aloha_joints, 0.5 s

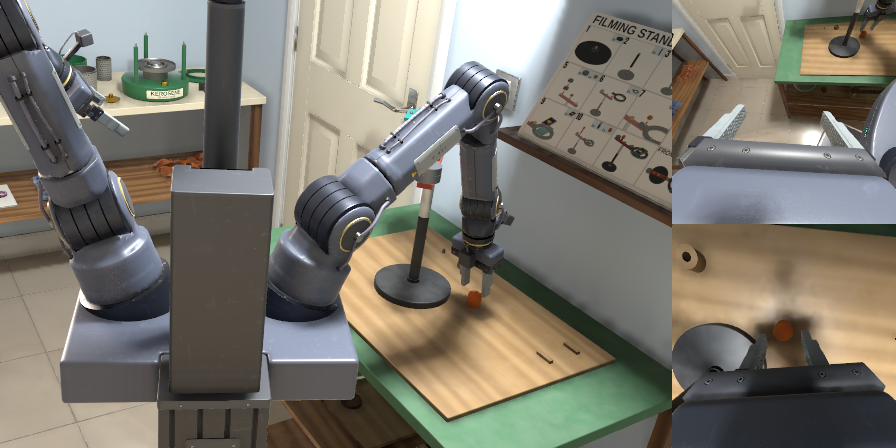R joints 58 36 1 99 -35 19 29, 317 -592 847, 12 -18 -98, -84 -55 0, 49. L joints 7 -14 -8 121 32 54 76, 371 204 1193, 46 -61 -64, -87 -45 -20, 110. Torso joints 586. Base. Camera -1135 33 1717, 88 -18 -44, -15 -98 10
[0.126, -0.248, -0.135, 2.116, 0.562, 0.945, 1.332, 1.00, 1.008, 0.632, 0.019, 1.720, -0.608, 0.326, 0.509, 0.44, 0.586, 0.000, 0.000, 0.000]

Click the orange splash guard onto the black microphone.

[0.126, -0.248, -0.135, 2.116, 0.562, 0.945, 1.332, 1.00, 0.982, 0.738, -0.032, 1.665, -0.629, 0.264, 0.531, 0.44, 0.586, 0.000, 0.000, 0.000]
